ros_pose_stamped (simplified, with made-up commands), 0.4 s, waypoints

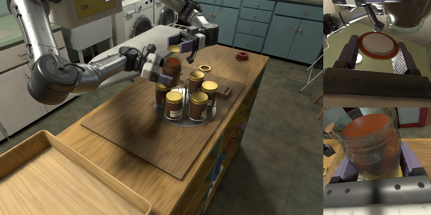R 451 -15 231, 87 41 -28, 36 -91 -21, 72. L 443 37 326, -34 -94 0, 94 -34 0, 62. Base. Camera 837 -653 658, -43 65 -62, 83 56 0
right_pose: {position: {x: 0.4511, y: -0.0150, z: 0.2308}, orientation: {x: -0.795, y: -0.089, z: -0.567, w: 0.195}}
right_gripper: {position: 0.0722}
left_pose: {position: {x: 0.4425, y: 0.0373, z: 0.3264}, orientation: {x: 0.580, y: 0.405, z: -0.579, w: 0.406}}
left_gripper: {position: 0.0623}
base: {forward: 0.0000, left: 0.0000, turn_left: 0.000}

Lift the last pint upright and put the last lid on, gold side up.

right_pose: {position: {x: 0.4398, y: 0.0255, z: 0.2329}, orientation: {x: -0.749, y: -0.159, z: -0.626, w: 0.145}}
right_gripper: {position: 0.0596}
left_pose: {position: {x: 0.4420, y: 0.0346, z: 0.3244}, orientation: {x: 0.580, y: 0.405, z: -0.579, w: 0.406}}
left_gripper: {position: 0.0508}
